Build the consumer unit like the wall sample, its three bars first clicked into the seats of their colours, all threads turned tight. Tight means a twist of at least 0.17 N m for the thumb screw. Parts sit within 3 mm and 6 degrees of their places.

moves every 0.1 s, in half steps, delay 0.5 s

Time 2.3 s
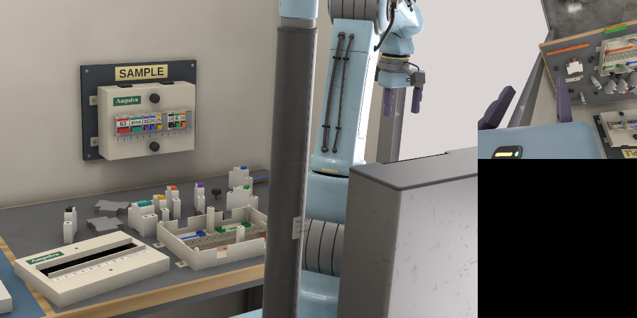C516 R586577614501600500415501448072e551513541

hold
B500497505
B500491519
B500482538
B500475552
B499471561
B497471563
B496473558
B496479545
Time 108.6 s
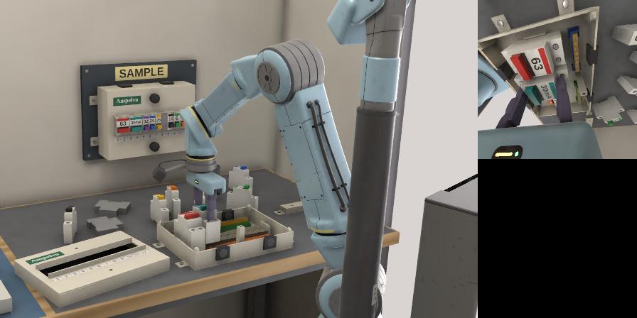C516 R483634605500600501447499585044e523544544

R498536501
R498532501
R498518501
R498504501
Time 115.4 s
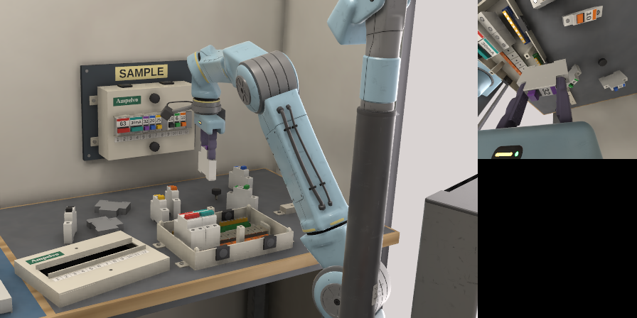C516 R486608634500600502462498593044e519548556

R504574476497490499500
R502566492
R501546497500498500500
R502524499
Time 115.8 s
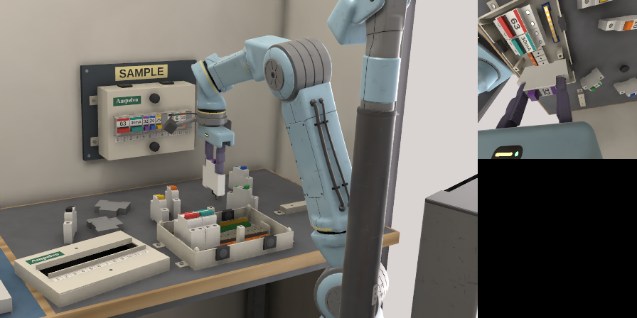C516 R489612616500600502454499589044e528542546

hold
hold
hold
R496512498
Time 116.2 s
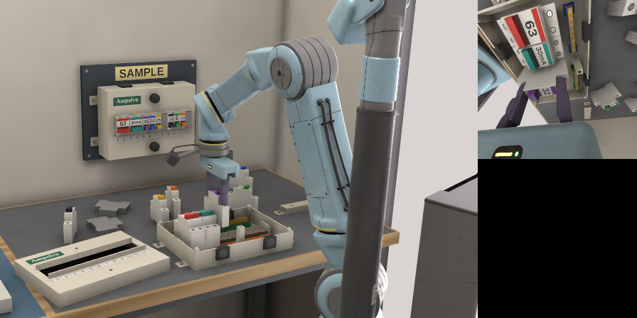C516 R490628609500600501447499585044e527542545

R492524495500502500500
R493526497
R499522498
R500520500
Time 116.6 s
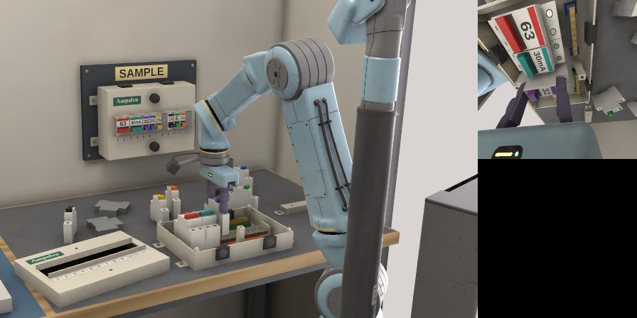C516 R490630609500600501447499585044e527543545

R500518500
R498520501
R498526501
R500528500
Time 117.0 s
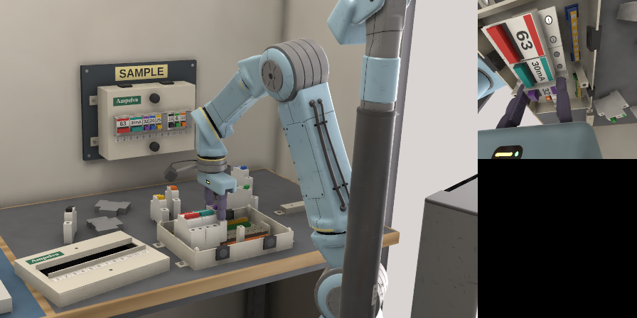C516 R489634608500600502448499585044e525543546

R498524501
R498514501500500500500
R498502501
R498496501
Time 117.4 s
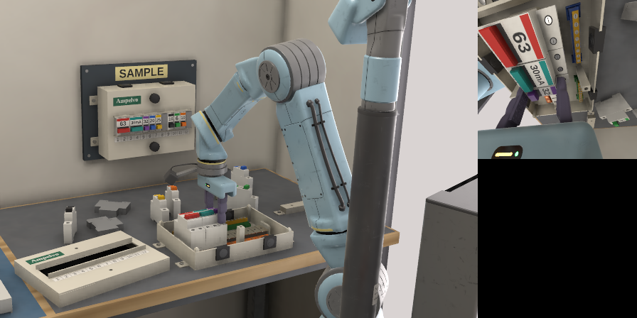C516 R489636608500600501448499585044e523544547

R498494501
hold
hold
hold
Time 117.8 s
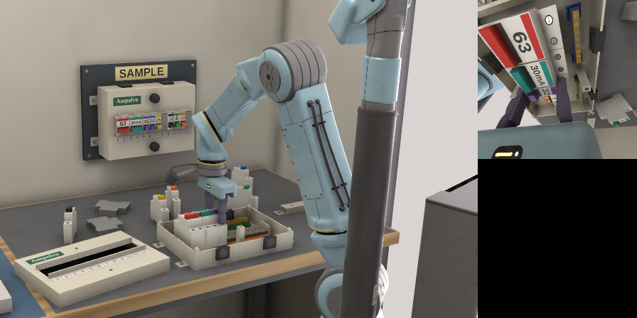C516 R489636608500600501448499585044e524544546

R497494502500500500510
R496494505500500500507
hold
hold
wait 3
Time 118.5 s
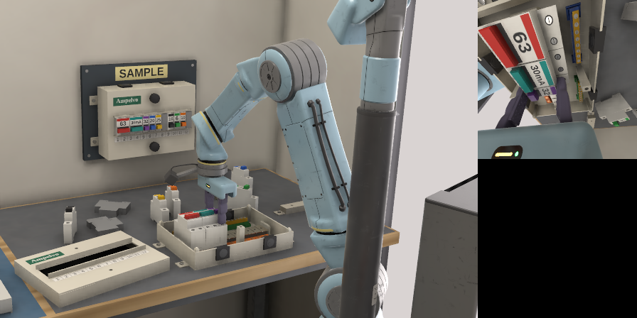C516 R489635608500600501448499585053e524544546

R500468500
R500442500500498500505
R503450510500484500500
R506474525500468500500
R510488540500454500500
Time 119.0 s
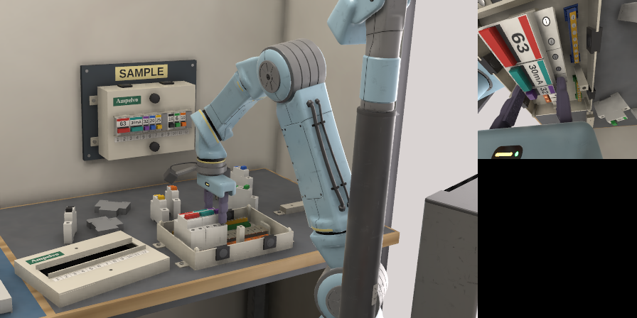C516 R489635609500600501448499585051e524544547

R513492548500444500500
R514494555500438500500
R515496556500438500500
R516498558500436500500
